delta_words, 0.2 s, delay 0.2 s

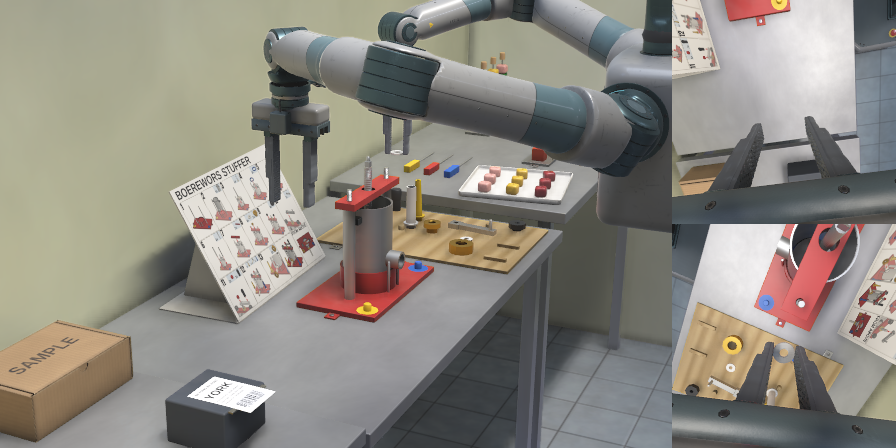R 131 616 2330, 0 100 0, -98 0 19, 28. L -80 570 1825, 0 100 0, 89 0 -46, 57. Camera 884, 0 32 95, 100 0 0

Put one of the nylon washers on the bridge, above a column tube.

R left 48 up 50 near 99 cw 1 close 28 L right 0
